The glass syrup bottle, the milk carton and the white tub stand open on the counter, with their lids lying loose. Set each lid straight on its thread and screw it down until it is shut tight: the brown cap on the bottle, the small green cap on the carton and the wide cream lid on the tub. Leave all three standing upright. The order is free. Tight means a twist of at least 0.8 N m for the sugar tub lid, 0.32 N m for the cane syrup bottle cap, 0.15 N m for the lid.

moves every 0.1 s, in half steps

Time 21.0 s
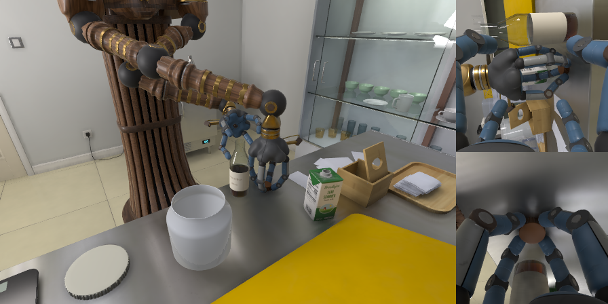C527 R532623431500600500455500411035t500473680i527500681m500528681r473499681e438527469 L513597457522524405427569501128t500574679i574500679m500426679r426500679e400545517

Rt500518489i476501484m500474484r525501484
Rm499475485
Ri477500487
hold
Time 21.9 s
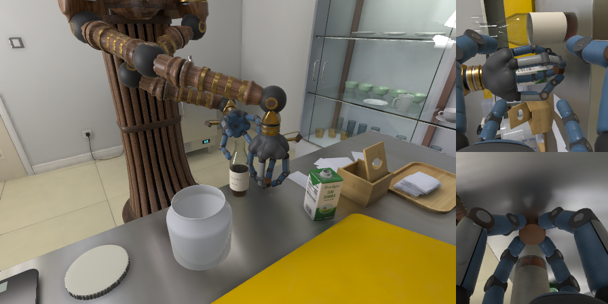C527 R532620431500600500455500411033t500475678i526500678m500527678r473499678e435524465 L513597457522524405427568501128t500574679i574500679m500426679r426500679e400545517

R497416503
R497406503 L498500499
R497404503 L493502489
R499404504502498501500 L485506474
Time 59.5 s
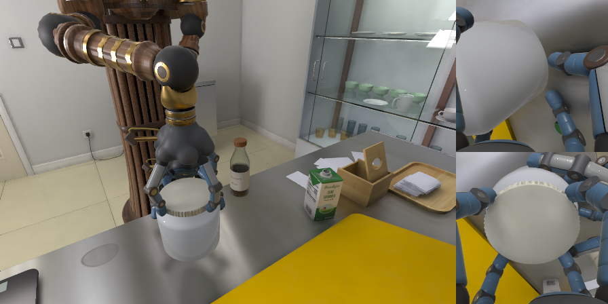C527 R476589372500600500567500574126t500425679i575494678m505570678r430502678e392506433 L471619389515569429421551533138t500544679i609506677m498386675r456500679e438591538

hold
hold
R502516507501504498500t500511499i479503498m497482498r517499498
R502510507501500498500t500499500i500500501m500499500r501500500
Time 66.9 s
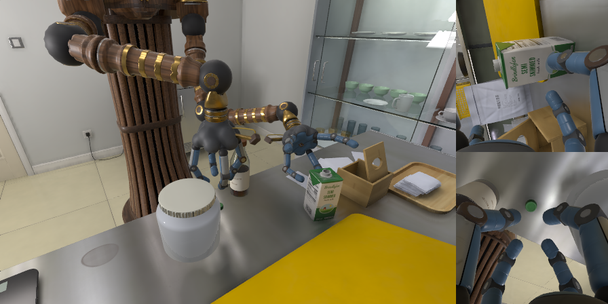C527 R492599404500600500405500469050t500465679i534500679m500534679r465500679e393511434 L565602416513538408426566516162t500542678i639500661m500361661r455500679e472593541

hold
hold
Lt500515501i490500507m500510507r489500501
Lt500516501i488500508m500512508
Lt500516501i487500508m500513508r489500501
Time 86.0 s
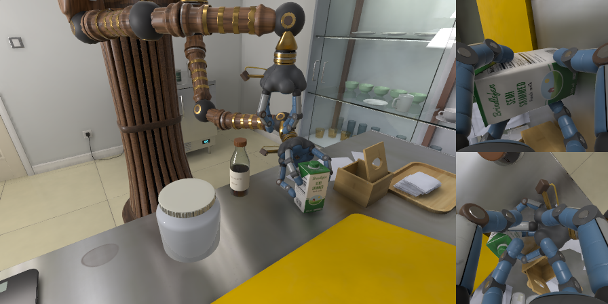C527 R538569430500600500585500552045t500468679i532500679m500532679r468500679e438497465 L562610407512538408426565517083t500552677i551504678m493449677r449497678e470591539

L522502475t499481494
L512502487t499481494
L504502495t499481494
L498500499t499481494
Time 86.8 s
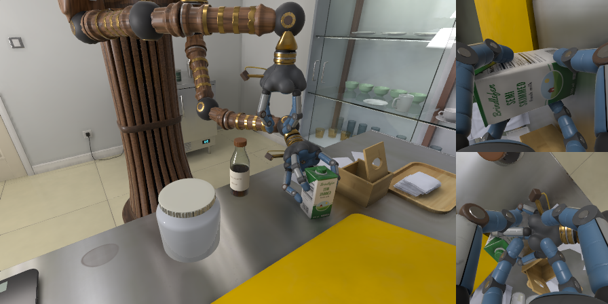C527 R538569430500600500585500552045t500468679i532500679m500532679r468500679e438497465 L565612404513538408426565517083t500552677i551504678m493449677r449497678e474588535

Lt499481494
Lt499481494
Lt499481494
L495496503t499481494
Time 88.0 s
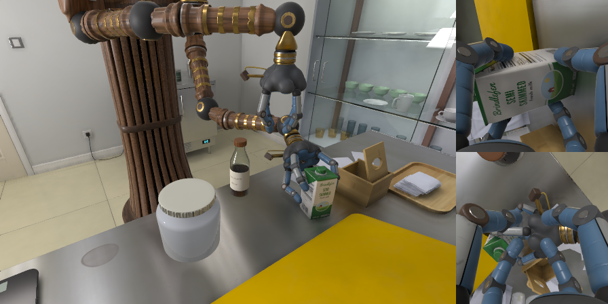C527 R538569430500600500585500552045t500468679i532500679m500532679r468500679e438497465 L564612404513538408426565517087t500554678i553506679m492448677r447495678e474588535

Lt500502500i502498500m502498500r499501500
Lt500502500i502499500m502498500r499501500
Lt500508501i510497500m504491501r491503500
Lt500516501i517495500m505483501r483504500
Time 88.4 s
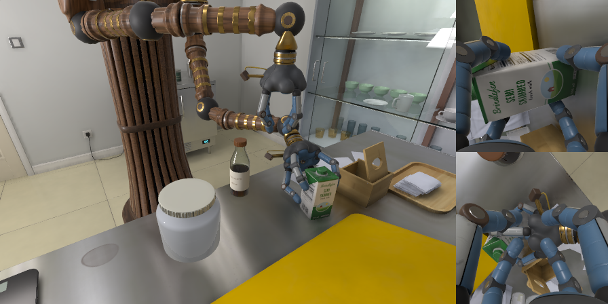C527 R538569430500600500585500552045t500468679i532500679m500532679r468500679e438497465 L565612404513538408426565516099t500560678i559504679m494442678r442497678e474588535

Lt500518501i519496500m507478501r480504500
Lt500510500i512498500m504487500r488502500
Li505499500m502495500
hold
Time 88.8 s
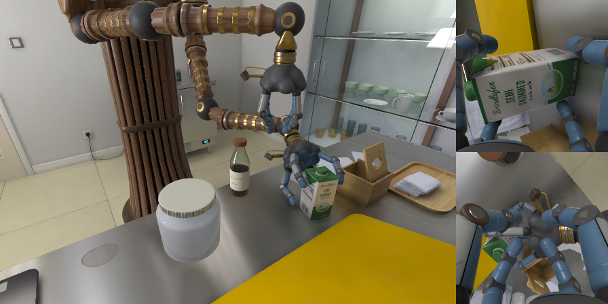C527 R538569430500600500585500552045t500468679i532500679m500532679r468500679e438497465 L565612404513537408426565516128t500573679i573500679m499426679r427500678e474588535

Lm501501500
hold
L498494501
L498492501
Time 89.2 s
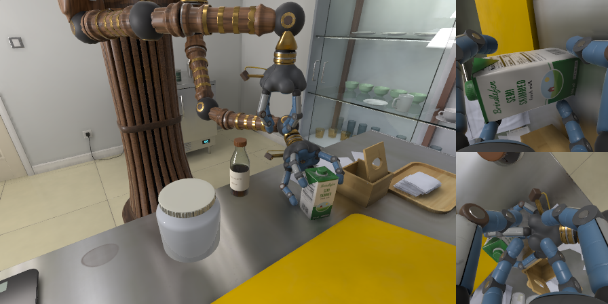C527 R538569430500600500585500552045t500468679i532500679m500532679r468500679e438497465 L565611404513538408426565516127t500573679i573500679m500426679r427500678e474588535

L498490501
L498488501
L498490501
hold
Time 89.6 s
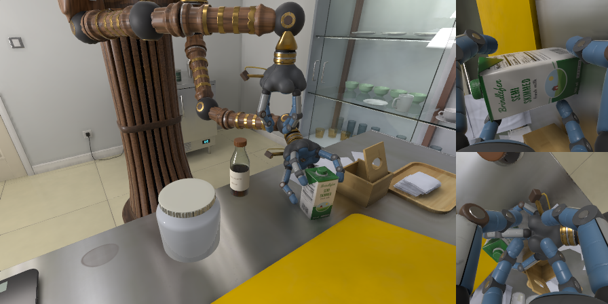C527 R538569430500600500585500552045t500468679i532500679m500532679r468500679e438497465 L565610404513538408426565517127t500573679i573500679m500426679r427500678e474588535

L498496501
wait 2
R485492508497500495500 L496492507
R478488512496500493500e451502449 L496490513
R469486512495500488500e440500442 L492488519e496502501
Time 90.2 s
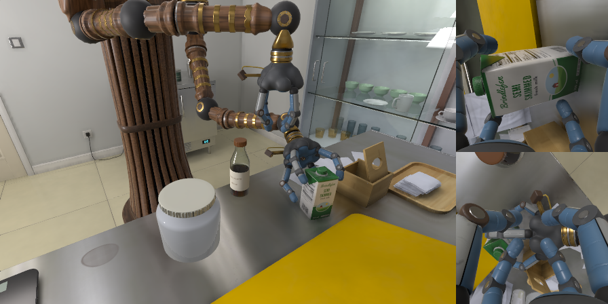C527 R536568431503600498585499552045t500468679i532500679m500532679r468500679e432497458 L565609406513538408426565516127t500573679i573500679m500426679r427500678e473587536

R465486519494500486500e426494440 L491484522
R460486521492500485500 L494486527
R460478521493500483500 L496478526
R457478525491500483500 L493482536
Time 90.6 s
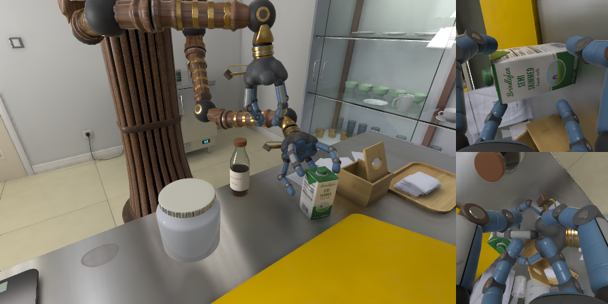C527 R529565435514599491585492553045t500468679i532500679m500532679r468500679e414493444 L564606411513538408426565516127t500573679i573500679m500426679r427500678e471591538

R449476529489500480500 L491478550
R446476534488498478500 L490476562
R451478529490498478500 L488478567
R462484522494500486500 L490482568
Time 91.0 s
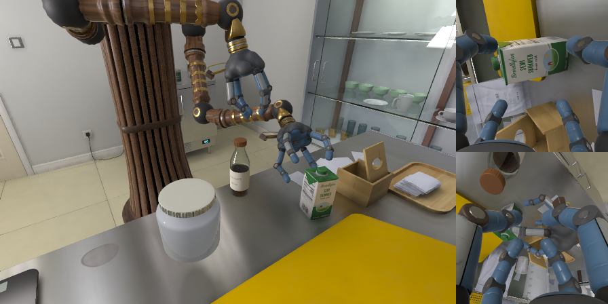C527 R520560441531593482582484554045t500468679i532500679m500532679r468500679e395488435 L561601423513538408426566516127t500573679i573500679m500426679r427500678e468597546

R479492513498500493500 L494488555
L497494539
L498498520
hold
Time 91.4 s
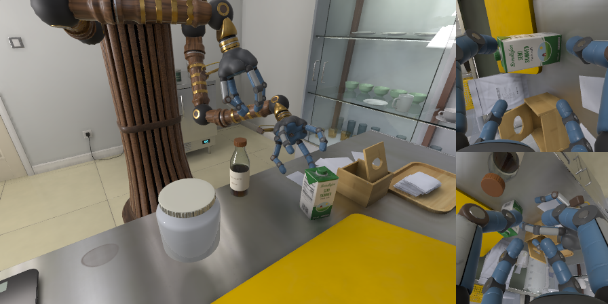C527 R517559442534592481582482554045t500468679i532500679m500532679r468500679e392488434 L561600432513538408426565516127t500573679i573500679m500426679r427500678e467601552

hold
hold
hold
R498498501
hold
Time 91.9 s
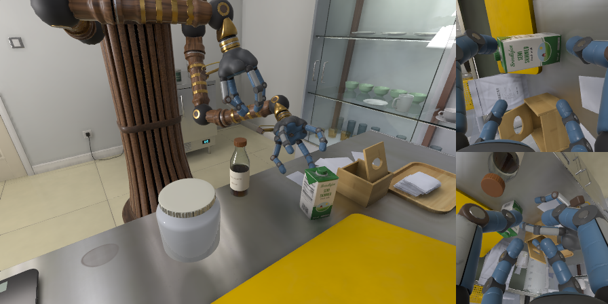C527 R517559442533592481582482554045t500468679i532500679m500532679r468500679e392488434 L560600432513538408426566516127t500573679i573500679m500426679r427500678e467601552

R502500499 L499498502
hold
L499498502
R497498503
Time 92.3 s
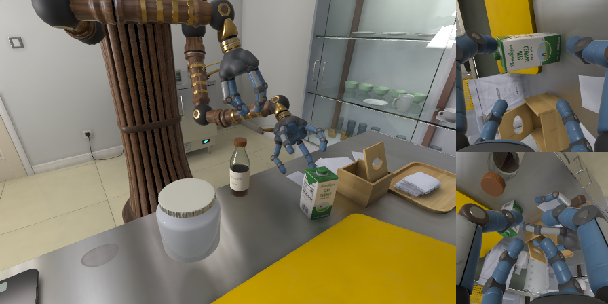C527 R518559442533592481582482554045t500468679i532500679m500532679r468500679e392488434 L561600432513538408426565516127t500573679i573500679m500426679r427500678e467601552

hold
hold
hold
hold
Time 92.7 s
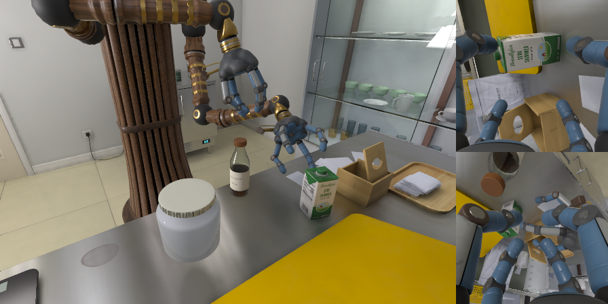C527 R518559442533592481582482554045t500468679i532500679m500532679r468500679e392488434 L561600432513538408426565517127t500573679i573500679m500426679r427500678e467601552

hold
hold
hold
hold
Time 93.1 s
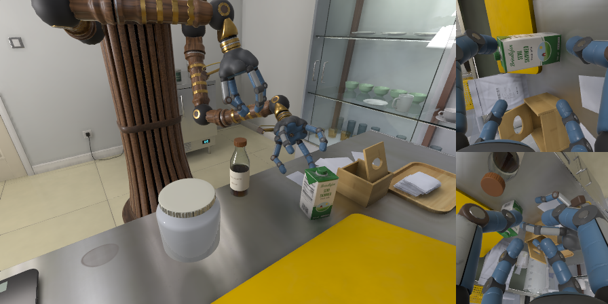C527 R518559442533592481582482554045t500468679i532500679m500532679r468500679e392488434 L561600432513538408426565517127t500573679i573500679m500426679r427500678e467601552

done
